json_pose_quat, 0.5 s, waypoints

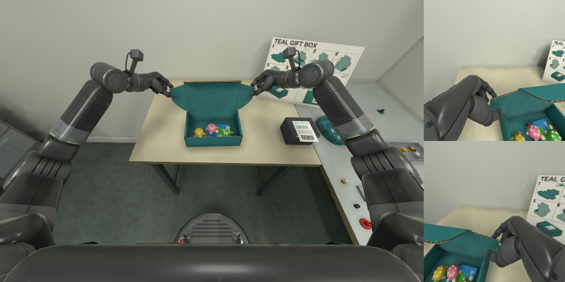R 603 -167 194, 3 67 -74, 100 -4 0, 16, tips 15 25 124, 15 68 126, 6 44 74, -10 40 66, -21 39 60. L 591 164 194, 8 -67 -74, -99 -12 0, 16, tips 15 -25 124, 15 -69 125, 7 -44 74, -10 -40 66, -21 -39 60. Base. Head 0 52. Camera 93 0 557, 57 0 -82, 0 -100 0
{"right": {"position": [0.603, -0.167, 0.194], "rotation": [0.247, -0.675, -0.646, -0.259], "gripper": 0.016, "thumb": [0.015, 0.025, 0.124], "index": [0.015, 0.068, 0.126], "middle": [0.006, 0.044, 0.074], "ring": [-0.010, 0.040, 0.066], "little": [-0.021, 0.039, 0.060]}, "left": {"position": [0.591, 0.164, 0.194], "rotation": [0.239, 0.700, -0.618, 0.268], "gripper": 0.016, "thumb": [0.015, -0.025, 0.124], "index": [0.015, -0.069, 0.125], "middle": [0.007, -0.044, 0.074], "ring": [-0.010, -0.040, 0.066], "little": [-0.021, -0.039, 0.060]}, "base": [0.000, 0.000, 0.000], "head": [0.002, 0.908]}

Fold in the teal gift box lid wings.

{"right": {"position": [0.603, -0.161, 0.187], "rotation": [0.246, -0.675, -0.646, -0.259], "thumb": [0.015, 0.025, 0.125]}, "left": {"position": [0.592, 0.159, 0.187], "gripper": 0.017, "thumb": [0.015, -0.025, 0.125], "index": [0.015, -0.070, 0.125], "middle": [0.006, -0.044, 0.075], "ring": [-0.010, -0.041, 0.067], "little": [-0.021, -0.039, 0.059]}}
